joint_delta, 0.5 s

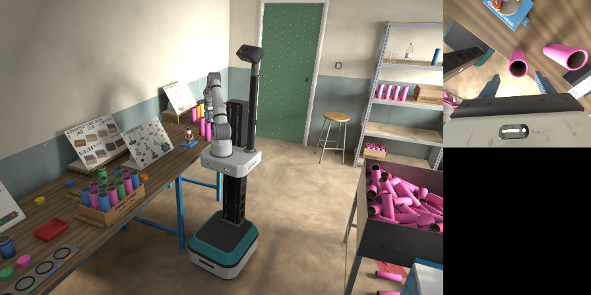R joints 137 40 85 0 55 -100, -388 -415 215, 0 0 -100, -60 -80 0, 76. Torso joints 590. Base. Camera 1540 912 1057, -77 -47 -43, -53 85 1

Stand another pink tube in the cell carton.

R495530505500464500494 B500500500
